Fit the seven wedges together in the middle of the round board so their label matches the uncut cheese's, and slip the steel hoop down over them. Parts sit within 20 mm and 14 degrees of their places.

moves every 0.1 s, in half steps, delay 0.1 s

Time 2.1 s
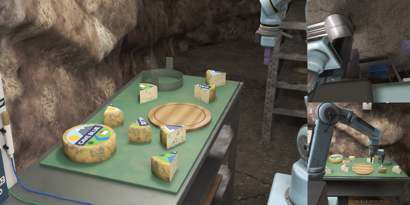C523 R595619609500600501536499593072e603540532

hold
R496500507500498500500
R488500517498492500500
R472500538498484500500
R455500560500474500500
R440504578500468500500
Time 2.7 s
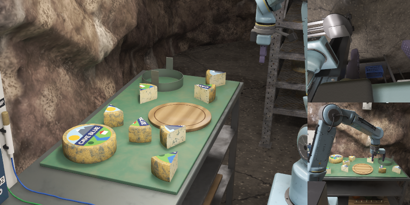C523 R590619615500600500528500596072e602541536

R436510585500464500500
R435528590500462502500
R434556592500462502500
R434582592500462500500
R433602590500460500500
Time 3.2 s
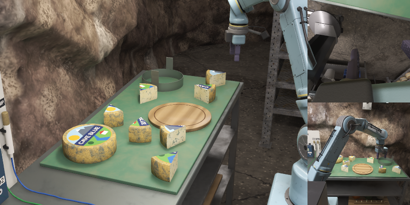C523 R573628638500600499493501600072e593553559

R436608587502462501500
R441604580502468501500
R453584563500474502500
R469560542500482502500
R487530524502490500500
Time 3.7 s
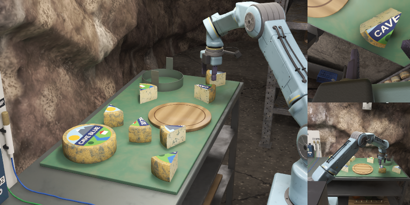C523 R557654659500600499463501593072e583577584

hold
R498502500
hold
hold
R505510497500504500500
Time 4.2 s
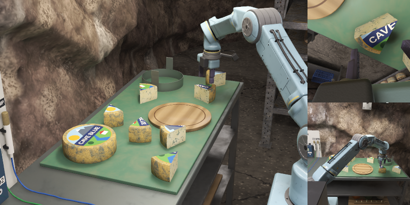C523 R556656661500600500461500592072e582582587

R515526492500508500500
R517538494500508500500
R509542496
R501542498500502500500
R494536499
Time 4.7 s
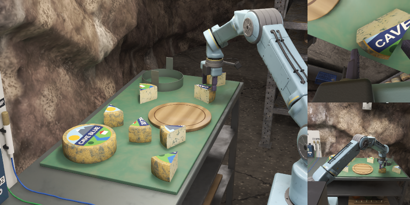C523 R559664660500600500465500594072e583582587

R494526499
R496516501
R498508500
hold
hold
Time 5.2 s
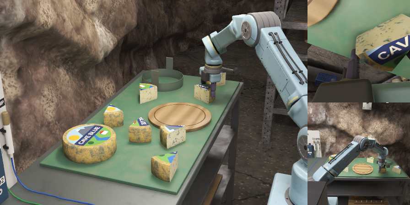C523 R558669660500600500466500594072e582585589

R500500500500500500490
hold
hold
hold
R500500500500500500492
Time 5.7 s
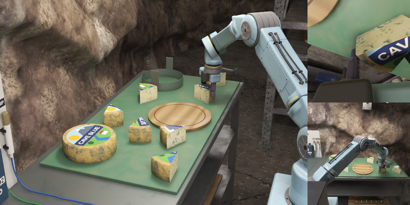C523 R558670660500600500465500594068e582585589

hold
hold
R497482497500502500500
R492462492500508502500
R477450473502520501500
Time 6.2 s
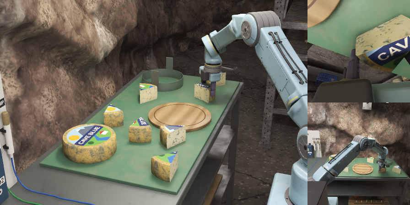C523 R557667659500600499467501594067e582585588

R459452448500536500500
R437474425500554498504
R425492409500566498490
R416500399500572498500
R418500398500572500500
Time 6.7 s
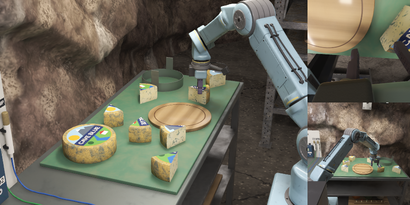C523 R542659641500600500512500599059e573573575

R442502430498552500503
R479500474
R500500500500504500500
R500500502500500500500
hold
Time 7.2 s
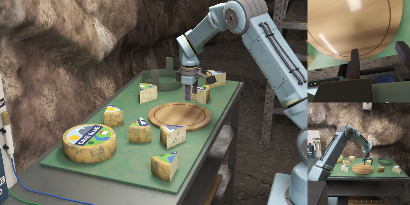C523 R532659629500600501542500591062e565568565

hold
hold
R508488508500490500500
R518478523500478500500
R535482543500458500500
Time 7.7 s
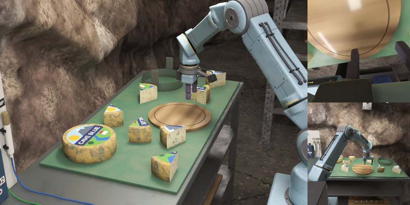C523 R533658630500600500536500593062e565568566

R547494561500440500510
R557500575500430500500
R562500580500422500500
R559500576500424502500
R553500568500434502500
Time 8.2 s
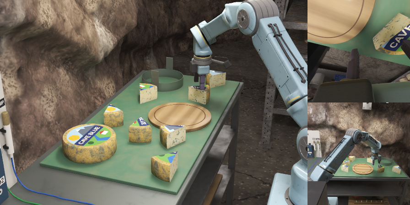C523 R548656648500600500476500597072e576573577

R538500548500450500500
R524500531500468500500
R510500514
R505500503502496500500
hold
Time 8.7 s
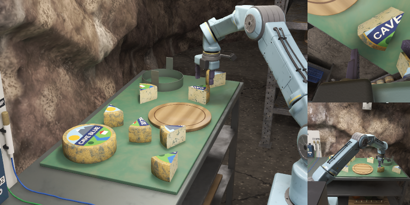C523 R556656658500600500446500584072e583580586

R498500499500500500500
hold
hold
R501530504
R501560506
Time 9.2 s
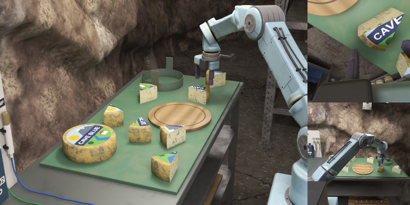C523 R555657658500600500446500584072e583579585

R499562504
R496542499
R495526497
R496514499
R498504500
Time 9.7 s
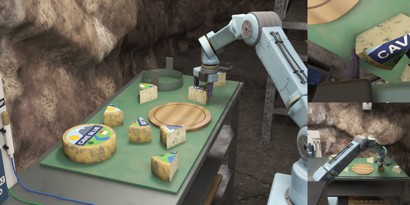C523 R555669658500600500446500584072e582585589

hold
R498502500500500500490
hold
hold
hold
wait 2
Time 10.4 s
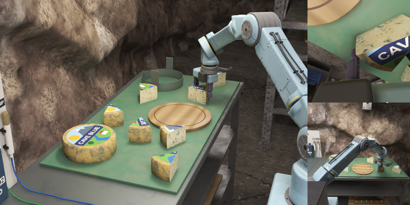C523 R555670658500600500446500584068e582585589

hold
hold
R500500500500500500492
hold
hold
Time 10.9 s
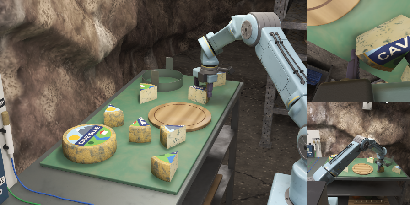C523 R554670658500600500446500584067e582585589

R499482496500502500504
R494464491500508500500
R479450472500524502500
R461450450500542500500
R444466427502560500500
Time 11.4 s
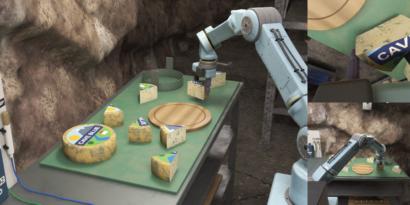C523 R551662654500600500457500590067e581581586

R432488413500574500500
R429500408500580498500
R428500406500582498500
R425498403500582500500
R426498405500584500500
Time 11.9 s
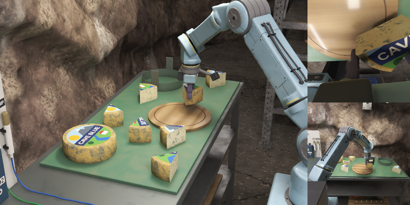C523 R532659630500600500528500596067e567569569

R429500408500580498500
R432500413500574498500
R450498436500558500500
R468498460500536500500
R485498481500518500500e483502479
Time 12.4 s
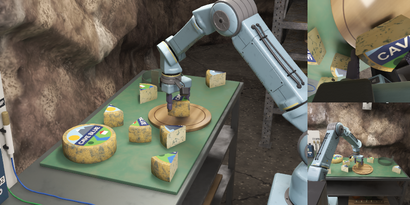C523 R515659608500600500580500560067e554565551

hold
hold
hold
R500500500
hold
R499510502
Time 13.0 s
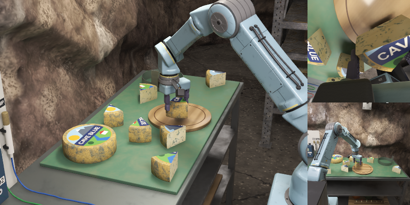C523 R514659607500600500583500556067e552565548

R498524507500502498500
R498530507
R499526502
R500516500
R500510500500500500510
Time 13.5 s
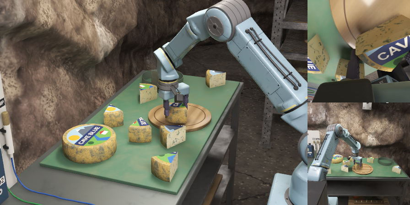C523 R513665608500600500583500555067e550569551

hold
hold
hold
R501482498
R501464494
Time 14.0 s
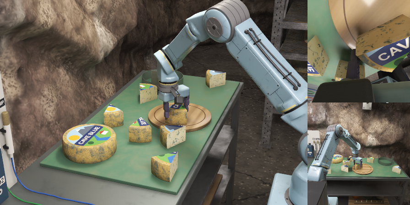C523 R513666608500600500583500555072e550569551

R501454494
R499456496
R497474486500502500500
R493490471500506500500
R488500443500512500500
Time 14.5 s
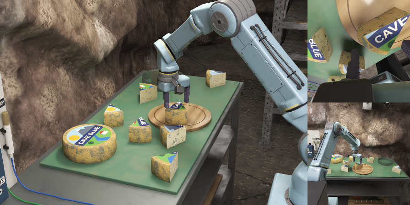C523 R513656606500600500584500555072e553564547

R487500419500518500500
R485500401500522500500
R480500392500524500500
R480500392500524498500
R480500392500524498500
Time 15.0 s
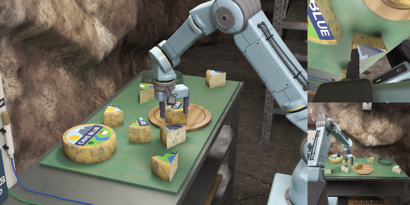C523 R509656583500600500592500539072e552558532

R480500392500524500500
R480500390500524500500
R480500392500524498500
R480500392500524498500
R482502397500522500500
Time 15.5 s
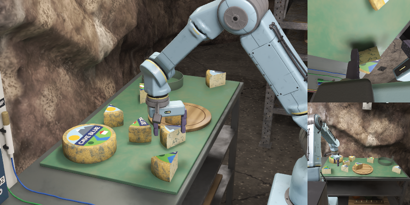C523 R503656554500600500599500517072e553554514

R485504411500520500500
R488514433500514500500
R493520461500508500500
R496514482
R499506494
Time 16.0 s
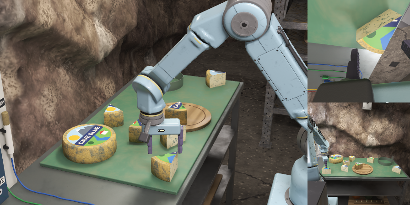C523 R499659533500600501600500501072e553554502

hold
hold
R497516503500498500500
R493534506500496500500
R496542507
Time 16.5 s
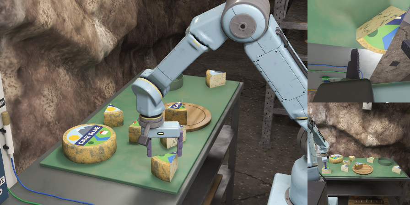C523 R499661532500600500600500501072e551555502

R502536508
R503524505
R501514504
R500508502
hold
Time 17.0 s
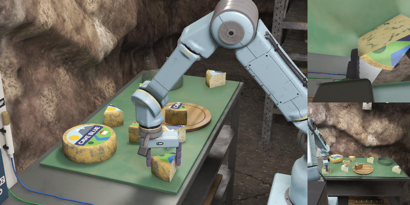C523 R498669533500600500600500503072e546559504

hold
R502500500500500500490
hold
hold
hold
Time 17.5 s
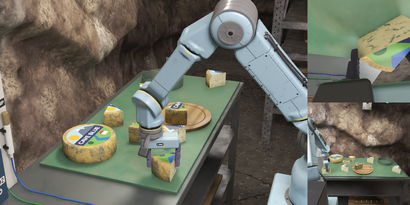C523 R498670534500600500600500503068e546559504

hold
R498500500500500500490
hold
hold
R500500500
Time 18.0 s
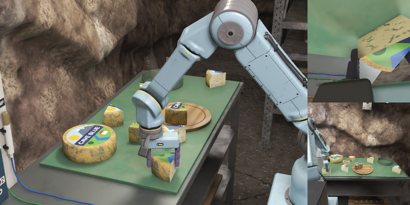C523 R498670534500600500600500503067e546559504

R500496502
R504482507500496500500
R509460519500490500500
R520430542498474500500
R533412568498460500500
R542426591500450500500
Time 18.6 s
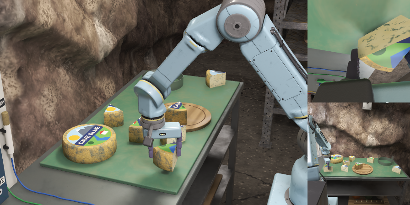C523 R501661538500600500599500513067e552554507

R547454602502442500500
R549478610500438500500
R551492609500438500500
R551500609500438500500e510504559
R550500607502438500500
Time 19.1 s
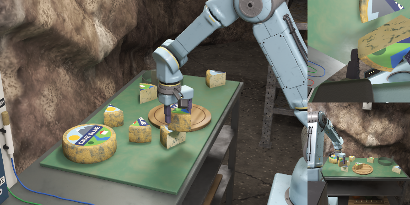C523 R514649566500600500578501562067e563549523

R550500607502438500500
R550500607500438500500
R547498602500442500500
R540498589502450500500
R530498565502464501500
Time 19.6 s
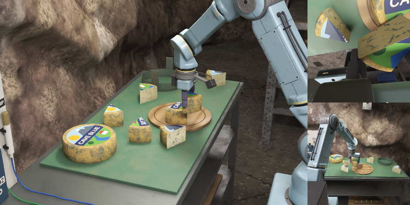C523 R528650596500600499531501595067e567552541

R520500540500476502500
R509498519500488500500
hold
R500500500502500500500
hold
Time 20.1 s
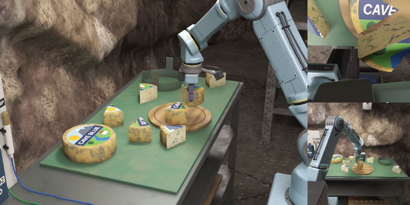C523 R533649606500600500512500599067e570554548

hold
R500514498500502500500
R499530496500504500500
R498546499
R498554499
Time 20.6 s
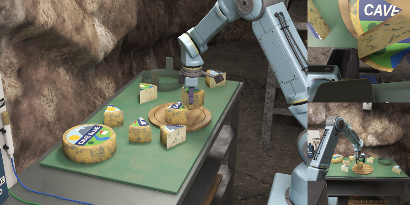C523 R533653605500600500513500599067e569555549

R498550500
R499540502
R497526503
R494514501
R496506501
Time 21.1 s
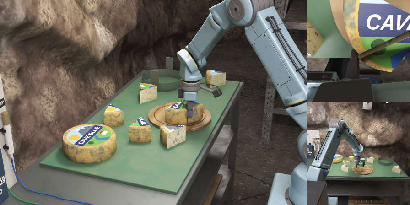C523 R532665606500600500513500599067e564560553

R498504500500500500510
hold
hold
R500500502
hold
hold
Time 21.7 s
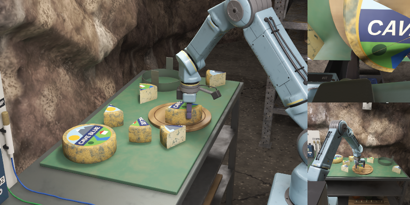C523 R531666606500600500513500599072e564561554

hold
R501482498
R503464497
R503454495
R500458498
R492474500500494500500
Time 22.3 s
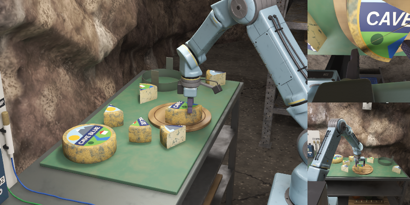C523 R532660605500600500513500599072e566557551

R478490501500486500500
R448500504500470500500
R415502506500450500500
R388502506500434500500
R374500507500424500500
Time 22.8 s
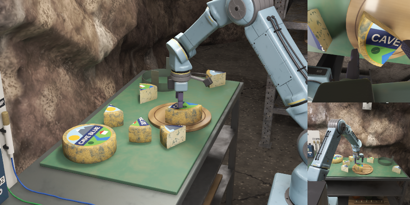C523 R521656606500600500490500600072e563560552

R366500507500420500500
R370502508500422502500
R381502508500428502500
R393504507500438502500
R419512505500452500500
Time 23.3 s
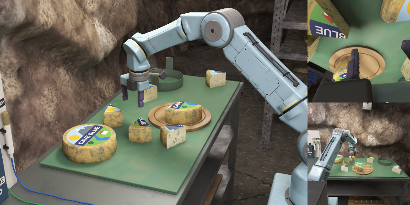C523 R486656608500600500427500568072e547579560

R446522505500468500500
R474518502500484502500
hold
hold
hold
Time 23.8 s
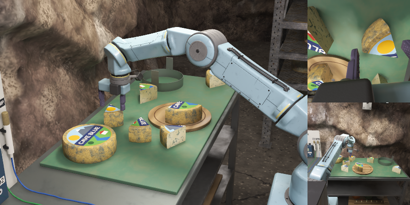C523 R473660609500600500412500547072e539592563

R499518506500502500500
R501534512500504500500
R501542512
R500536510
R499526506
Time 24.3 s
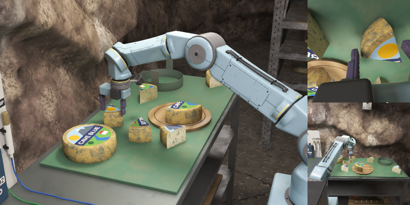C523 R474666611500600500412500548072e538595565

R499516504
hold
hold
hold
R500500500500500500488
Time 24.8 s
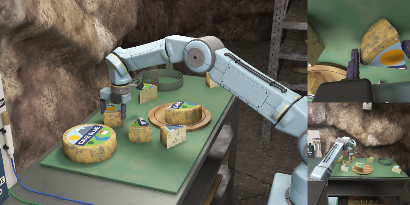C523 R473669612500600500412500548072e538597565

hold
hold
R500500500
hold
hold
R504482499500506500490
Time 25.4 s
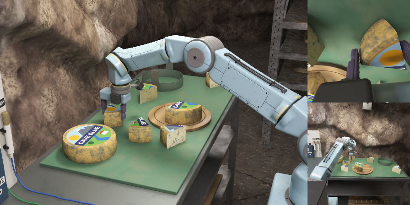C523 R473669612500600500412500548066e537597566

R514460499500516500500
R531428501500536500500
R549410501500556500500
R564422499500574500500
R574448499500588500500
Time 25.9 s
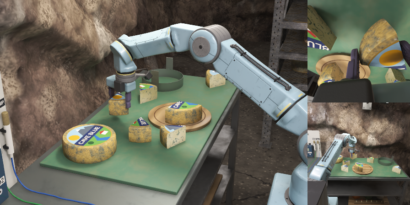C523 R480656612500600500428500569065e543586563

R578478500500592500500e535436467
R578492498500590500500
R573498497500586498500
R566498499500576498500
R547500499500556500500
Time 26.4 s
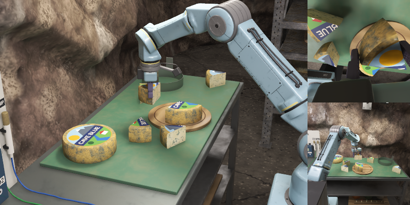C523 R500649611500600500503500600065e552570555

R529500499500534500500
R513500501500514498500
hold
R500498500502500500500
hold
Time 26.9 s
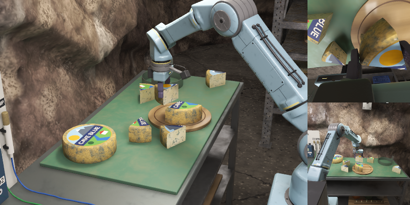C523 R508649611500600499532501595065e555566553

hold
R500516500
R502532500
R502548500
R500554500
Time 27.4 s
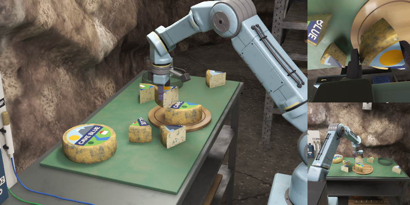C523 R508653611500600500532500595065e554567553

R502552500
R504538501
R506526501
R506516501
R504506501
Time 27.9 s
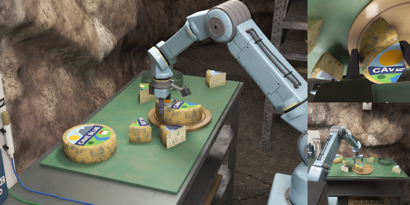C523 R508665611500600500532500595065e551571556

R502502500500500500510
R500502500500500500506
hold
hold
hold
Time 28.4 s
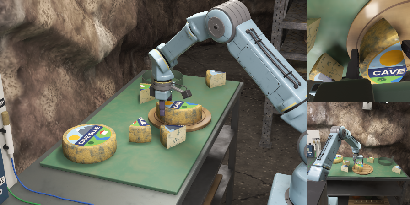C523 R509666611500600500532500595071e551571556

hold
R498482499
R495462497
R495452497
R500454502500498500500
R508474515503494497500
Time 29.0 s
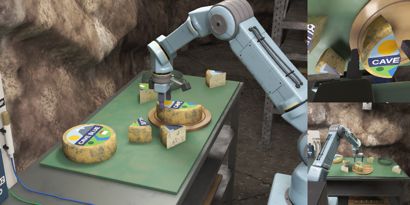C523 R508658611500600500532500595071e553569554

R518490531507488496462
R532500556515478492500
R548500581520468489500
R556500598523462486500
R561500609527460483500
